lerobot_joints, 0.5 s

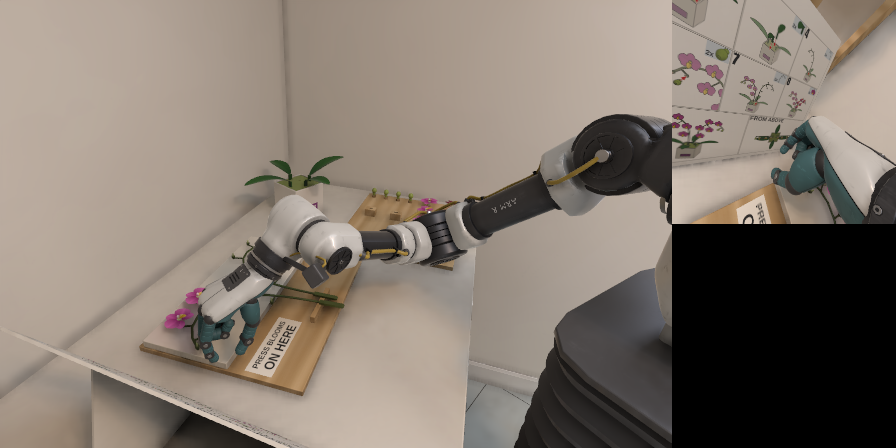R joints 11 46 111 38 -68 16, 516 -411 893, 14 0 -99, 99 0 14, 13, tips 15 27 124, 15 67 126, 6 44 74, -9 40 66, -21 39 59. Torso joints 306. Base. Camera 592 32 1333, -46 -76 -46, -86 51 2
{"j1.pos": 11.2, "j2.pos": 45.9, "j3.pos": 110.5, "j4.pos": 37.7, "j5.pos": -67.6, "j6.pos": 15.9, "grip.pos": 14, "thumb_x.pos": 14.7, "thumb_y.pos": 27.1, "thumb_z.pos": 124.4, "index_x.pos": 14.9, "index_y.pos": 66.9, "index_z.pos": 125.6, "middle_x.pos": 6.4, "middle_y.pos": 43.5, "middle_z.pos": 74.2, "ring_x.pos": -9.4, "ring_y.pos": 40.0, "ring_z.pos": 65.9, "little_x.pos": -20.9, "little_y.pos": 39.1, "little_z.pos": 59.1, "t1.pos": 305.5, "forward.pos": 0.0, "left.pos": 0.0, "turn_left.pos": 0.0}

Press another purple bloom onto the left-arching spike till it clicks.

{"j1.pos": 10.9, "j2.pos": 46.2, "j3.pos": 110.8, "j4.pos": 37.8, "j5.pos": -67.4, "j6.pos": 16.2, "grip.pos": 14, "thumb_x.pos": 14.6, "thumb_y.pos": 26.2, "thumb_z.pos": 124.4, "index_x.pos": 14.7, "index_y.pos": 66.5, "index_z.pos": 125.6, "middle_x.pos": 6.3, "middle_y.pos": 42.9, "middle_z.pos": 73.9, "ring_x.pos": -9.4, "ring_y.pos": 40.1, "ring_z.pos": 65.9, "little_x.pos": -20.7, "little_y.pos": 39.0, "little_z.pos": 59.1, "t1.pos": 305.5, "forward.pos": -20.0, "left.pos": 1.6, "turn_left.pos": -6.0}
